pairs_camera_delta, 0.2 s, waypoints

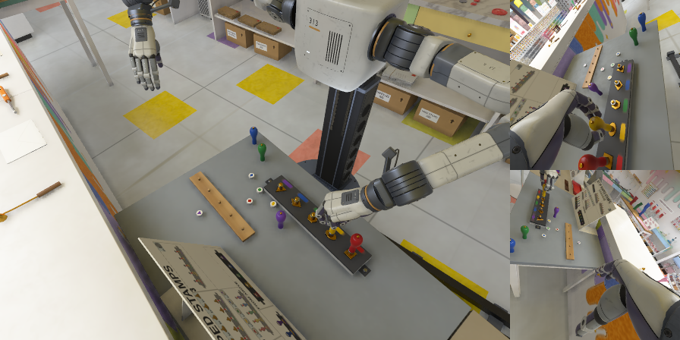R -300 -295 943, 5 63 77, 7 77 -64, 96, tips 15 -12 123, 21 106 124, 4 106 125, -13 107 122, -28 104 102. L 203 124 763, 6 64 77, 97 14 -18, 20, tips 16 -29 124, 24 -63 125, 5 -64 125, -10 -43 56, -22 -42 51. Base. Camera 1638, -5 -63 -77

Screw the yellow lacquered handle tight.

R: position x=+0 y=+0 z=+0 ring ring_x=+0 ring_y=+0 ring_z=+0 | L: position x=+0 y=+1 z=+1 rotation rx=+1.3 ry=+15.6 rz=+18.9 grip=-15 thumb thumb_x=-2 thumb_y=-14 thumb_z=-4 index index_x=-1 index_y=+5 index_z=-1 middle middle_x=+0 middle_y=+7 middle_z=-3 ring ring_x=+0 ring_y=+0 ring_z=+0 little little_x=+0 little_y=+0 little_z=+0 | base forward=+0 left=+0 turn_left=+0.0
